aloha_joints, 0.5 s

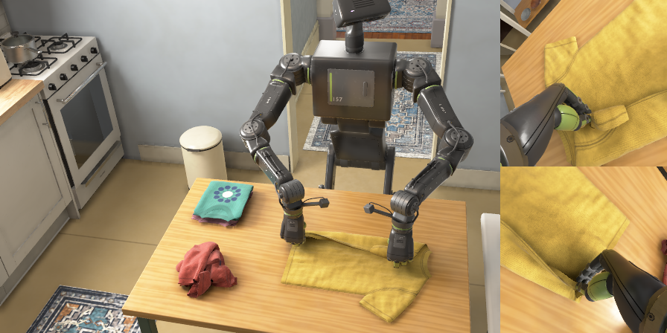R joints 68 17 -81 60 71 -82 42, 520 -97 23, -62 0 -79, 79 0 -62, 0, tips 15 37 124, 21 50 125, 6 47 126, -12 47 122, -28 49 110. L joints 67 30 -78 62 69 -73 32, 564 208 26, -48 -2 -88, -88 0 48, 0, tips 15 -39 125, 22 -52 126, 5 -51 126, -12 -46 122, -27 -49 109. Torso joints 447. Base. Camera 1971 275 1352, -78 -28 -56, -28 95 -9
[1.178, 0.521, -1.363, 1.079, 1.201, -1.277, 0.567, 0.00, 0.015, -0.039, 0.125, 0.022, -0.052, 0.126, 0.005, -0.051, 0.126, -0.012, -0.046, 0.122, -0.027, -0.049, 0.109, 1.189, 0.298, -1.415, 1.041, 1.247, -1.433, 0.738, 0.00, 0.015, 0.037, 0.124, 0.021, 0.050, 0.125, 0.006, 0.047, 0.126, -0.012, 0.047, 0.122, -0.028, 0.049, 0.110, 0.447, 0.000, 0.000, 0.000]

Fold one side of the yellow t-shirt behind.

[1.181, 0.520, -1.361, 1.077, 1.201, -1.282, 0.566, 0.20, 0.015, -0.026, 0.124, 0.022, -0.068, 0.127, 0.004, -0.066, 0.126, -0.013, -0.067, 0.122, -0.029, -0.069, 0.110, 1.192, 0.308, -1.414, 1.064, 1.238, -1.427, 0.750, 0.21, 0.015, 0.025, 0.124, 0.021, 0.068, 0.126, 0.004, 0.068, 0.126, -0.013, 0.066, 0.122, -0.029, 0.070, 0.110, 0.447, 0.000, 0.000, 0.000]
